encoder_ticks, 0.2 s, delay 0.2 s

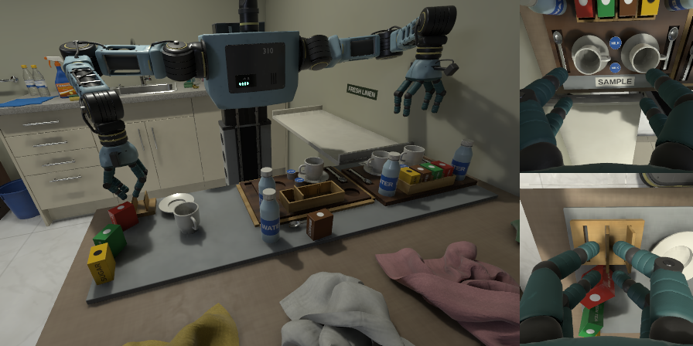R joints 70 106 -87 127 85 -74 -67, 309 -422 79, 0 0 -100, 1 100 0, 13, tips 19 -14 131, 19 15 131, -19 14 131, -19 -14 131. L joints 121 87 -108 114 -84 101 -65, 390 397 223, 0 0 -100, -5 -100 0, 79, tips 19 48 131, 19 -47 132, -19 -48 131, -19 48 131. Torso joints 681. Base. Camera 984 -259 420, -86 25 -45, 30 95 -4
2844,3249,1060,3494,3010,1208,1282,13,19,-14,131,19,15,131,-19,14,131,-19,-14,131,3426,3038,815,3345,1096,3194,1304,79,19,48,131,19,-47,132,-19,-48,131,-19,48,131,681,0,0,2048

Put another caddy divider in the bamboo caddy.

2818,3231,1033,3479,2973,1254,1300,11,19,-12,131,19,13,131,-19,12,131,-19,-12,131,3426,3038,815,3346,1096,3194,1304,79,19,48,132,19,-47,131,-19,-48,131,-19,48,131,681,0,0,2048
